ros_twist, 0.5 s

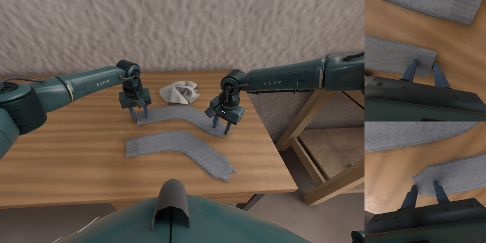R 510 -177 817, 1 0 -100, 67 74 0, 40. L 595 149 814, 0 0 -100, -20 98 0, 40. Base. Head -3 47. Camera 109 -4 1291, 68 -3 -73, -5 -100 0

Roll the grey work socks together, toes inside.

right_twist: {linear: {x: 0.000, y: 0.000, z: -0.014}, angular: {x: 0.00, y: 0.00, z: 0.00}}
right_gripper: {position: 0.040}
left_twist: {linear: {x: 0.001, y: 0.000, z: -0.005}, angular: {x: 0.00, y: 0.00, z: 0.00}}
left_gripper: {position: 0.040}
cmd_vel: {linear: {x: 0.000, y: 0.000}, angular: {z: 0.000}}
head: {pan: 0.00, tilt: 0.00}
